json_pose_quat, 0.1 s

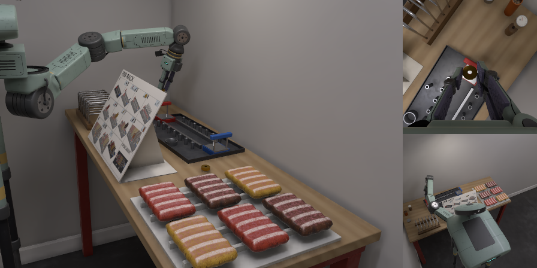R 764 221 154, -23 28 -93, 78 62 0, 28. Base. Camera 220 -1286 505, 42 84 -34, 90 -43 5
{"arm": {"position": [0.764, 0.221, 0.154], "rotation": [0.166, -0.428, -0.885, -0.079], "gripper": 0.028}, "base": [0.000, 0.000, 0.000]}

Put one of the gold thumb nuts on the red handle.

{"arm": {"position": [0.777, 0.204, 0.114], "rotation": [0.164, -0.426, -0.886, -0.079], "gripper": 0.000}}
